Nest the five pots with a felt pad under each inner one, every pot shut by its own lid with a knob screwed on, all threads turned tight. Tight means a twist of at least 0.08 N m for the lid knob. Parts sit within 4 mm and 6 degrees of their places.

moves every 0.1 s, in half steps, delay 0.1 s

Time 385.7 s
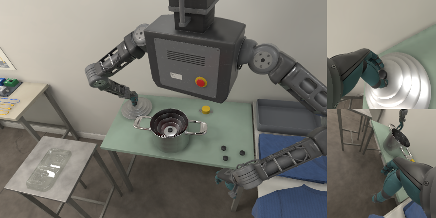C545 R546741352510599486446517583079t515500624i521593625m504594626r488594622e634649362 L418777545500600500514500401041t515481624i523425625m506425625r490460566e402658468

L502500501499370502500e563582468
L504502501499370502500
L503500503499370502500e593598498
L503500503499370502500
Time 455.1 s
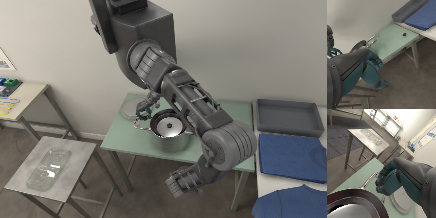C545 R447741474500600500400500491023t515527624i524565625m506566625r490543556e425663549 L504741357500600496474496403047t515484624i524422625m507422625r490459566e528611322

R458510611500388500500
R456510610500388500500
R458508611500388500500
R458508611500386500500
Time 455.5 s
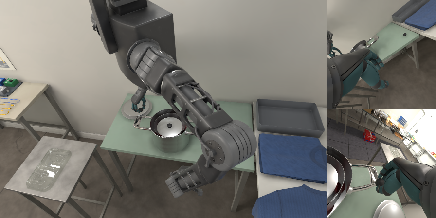C545 R438743495499600500435499424023t514527624i524565625m506566625r490543556e398641563 L504741357500600496474496403047t515484624i524422625m507422625r490459566e528611322

R458514611500386500500
R459522607501390498500
R465536596501404498500
R469546583501418498500e468482490
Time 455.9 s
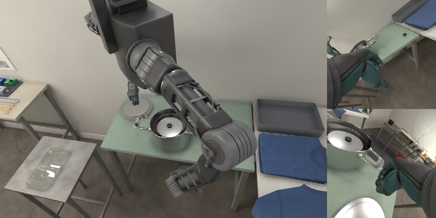C545 R430747516500600499505499400023t514527624i524565625m506566625r490543556e387623567 L504741357500600496474496403047t515484624i524422625m507422625r490459566e528611322

R473554571501426498500e466512476
R470564566502430501500e462528467
R472574567502430501500
R474582569500428500500
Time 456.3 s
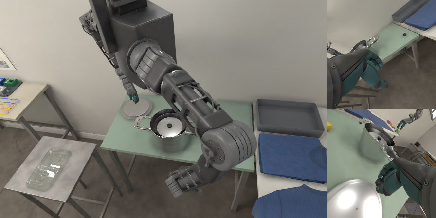C545 R425759531500600500552500414023t514527624i524565625m506566625r490543556e380627561 L504741357500600496474496403047t515484624i524422625m507422625r490459566e528611322

R470590574500420500500e448578414
R472588567503428499500e453584403
R477576545502448501500e474574416
R490550524500472500500e496552448
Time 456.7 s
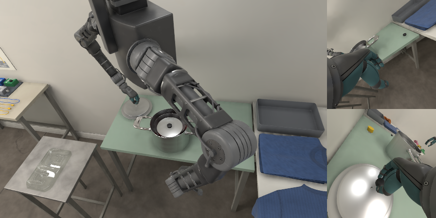C545 R419776543500600500585500447023t514527624i524565625m506566625r490543556e372642544 L504741357500600496474496403047t515484624i524422625m507422625r490459566e528611322

R499524510500488500500e503526478
hold
hold
hold
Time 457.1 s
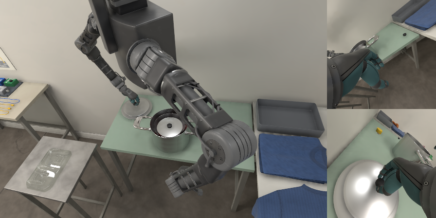C545 R418779545500600500588500452023t514527624i524565625m506566625r490543556e373646541 L504741357500600496474496403047t515484624i524422625m507422625r490459566e529611322

hold
Rt503524492m500490497
hold
hold
hold
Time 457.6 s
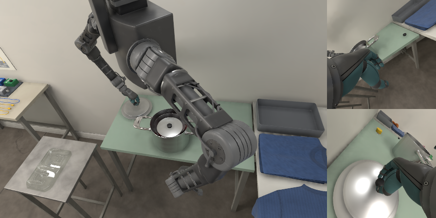C545 R418779545500600500587500452023t515527624i524565625m507566625r490543556e373646541 L504741357500600496474496403047t515484624i524422625m507422625r490459566e529611322

hold
R502500501
hold
R502500501
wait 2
R505504497
R508510496
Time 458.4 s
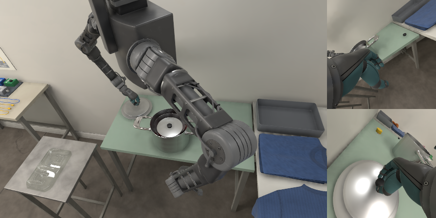C545 R419779545500600500587500451023t515527624i524565625m507566625r490543556e373646541 L504741357500600496474496403047t515484624i524422625m507422625r490459566e529611322

R508512496
R503510499
R500508500
R500508500
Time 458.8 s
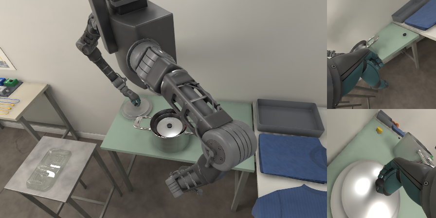C545 R420781544500600500587500452023t515527624i524565625m507566625r490543556e374648540 L504741357500600496474496403047t515484624i524422625m507422625r490459566e529611322

R500510500
R498510499
R498508499
hold
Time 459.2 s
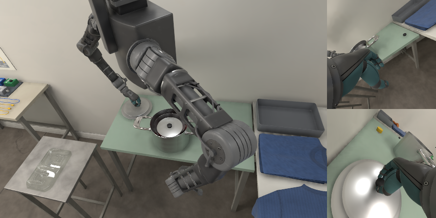C545 R420782544500600500587500451023t515527624i524565625m507566625r490543556e375649540 L504741357500600496474496403047t515484624i524422625m507422625r490459566e529611322

hold
hold
R499498497
R499490497
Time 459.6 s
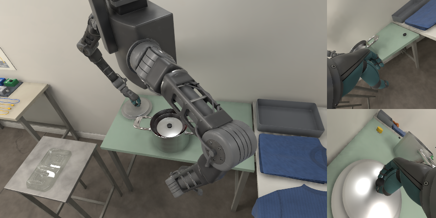C545 R420782544500600500587500451023t515527624i524565625m507566625r490543556e375649540 L504741357500600496474496403047t515484624i524422625m507422625r490459566e529611322

R499484497
R500482500
R499490502501500498500
R499500502
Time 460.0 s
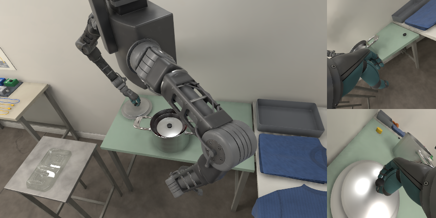C545 R420780544500600500587500452023t515527624i524565625m507566625r490543556e373646541 L504741357500600496474496403047t515484624i524422625m507422625r490459566e528611322

Rt504523493m499489496
hold
hold
hold
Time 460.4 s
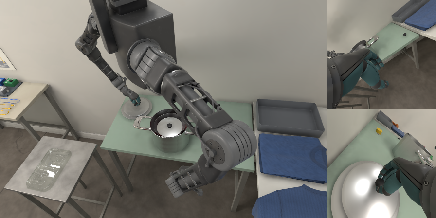C545 R420780544501600500587500452023t516527624i524565625m506565625r490543556e373647540 L504741357500600496474496403047t515484624i524422625m507422625r490459566e529611322

hold
R500500500t502524492i498487496m500491496
hold
hold
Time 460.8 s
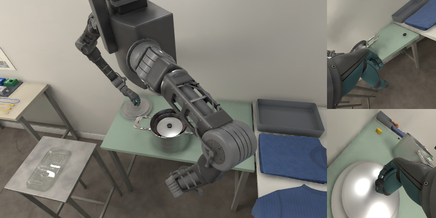C545 R420780544500600500587500452023t516527624i523565625m506565625r490543556e373647540 L504741357500600496474496403047t515484624i524422625m507422625r490459566e529611322

R499506497
R499512497
R499514497t501524492
R501512498
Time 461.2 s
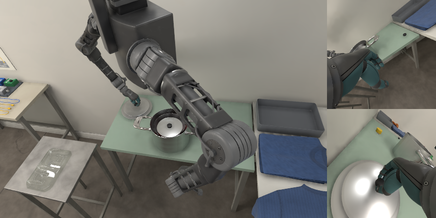C545 R420781544500600500587500451023t516527624i523565625m506565625r490543556e374648539 L504741357500600496474496403047t515484624i524422625m507422625r490459566e529611322

R500510500
R500510500
R500506500
hold
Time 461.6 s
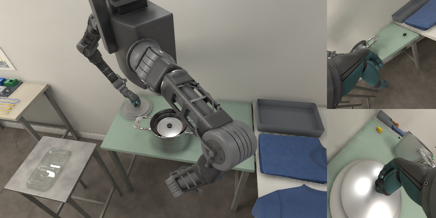C545 R420783544501600500587499452023t516527624i523565625m506565625r490543556e375650538 L504741357500600496474496403047t515484624i524422625m507422625r490459566e529611322

hold
R501506498500550500500t501525491i498486495m500490496
R501508498500600500500t501526491
R501506503499628502500m500490496
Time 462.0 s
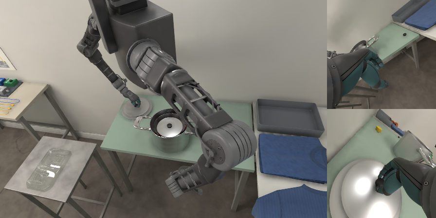C545 R420784543501600500576499435023t515527624i523565625m506566624r490543556e380650544 L504741357500600496474496403047t515484624i524422625m507422625r490459566e529611322

R500506500499630502500m500489496
R498506499499630502500t504527491i498487496
R497506501499632502500
R497506501501632503500
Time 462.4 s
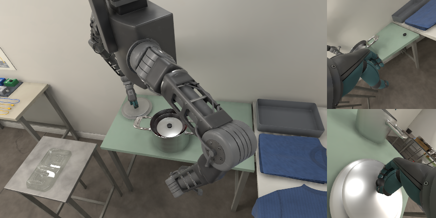C545 R420784543501600500498500400023t513527624i524565625m507566624r490543556e394652552 L504741357500600496474496403047t515484624i524422625m507422625r490459566e529611322

R497506501502632501500
R497506501500632500500
R499506504499632502500
R499504504501632503500
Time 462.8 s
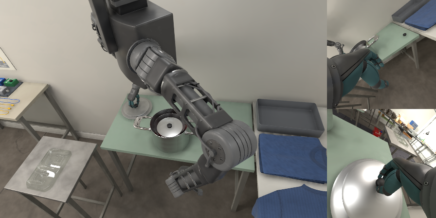C545 R420784543501600499420500440023t513527624i524565625m507566624r490543556e406654556 L504741357500600496474496403047t515484624i524422625m507422625r490459566e529611322

R499504504502630501500t505526491i498486496
R499506504500624500500
R499506502500618500500
R500506500500618500500e551504504
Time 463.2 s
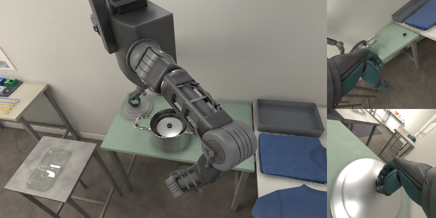C545 R419784544500600499402500522023t515527624i524565625m507566624r490543556e413655556 L504741357500600496474496403047t515484624i524422625m507422625r490459566e529611322

R500506500502622501500e570502506
R500506500500626500500e577504502
R500506500500628500500e574508492
R500504500500630500500e575512482
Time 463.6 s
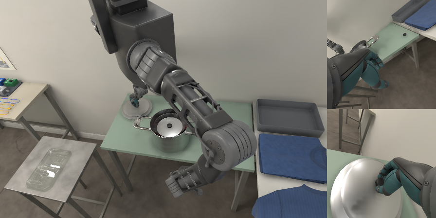C545 R420784544500600500451500587023t516527624i524565625m507566624r490543556e426655557 L504741357500600496474496403047t515484624i524422625m507422625r490459566e528611322

R500504500500632500500e574518471
R500506500500632500500e574524461
R498506499500632500500e571530447
R498504499500630500500e568536432
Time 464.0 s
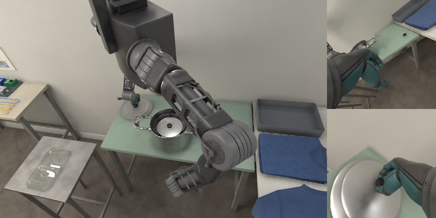C545 R420784544500600500538500593023t515527624i524565625m507566624r490543556e441659551 L504741357500600496474496403047t515484624i524422625m507422625r490459566e528611322

R497504501499630502500e561544415
R500506500499600502500e541538423
R500504500499552502500
R500504500500514500500
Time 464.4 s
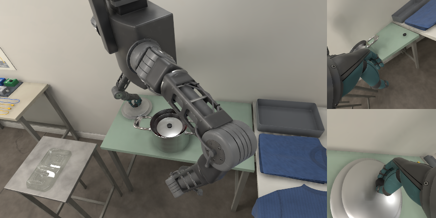C545 R420784544500600500591500541023t515527624i524565625m507566625r490543556e450665538 L504741357500600496474496403047t515484624i524422625m507422625r490459566e529611322

R500506500500502500500
hold
hold
R500502500t502519494i498490497m500492497e504504493
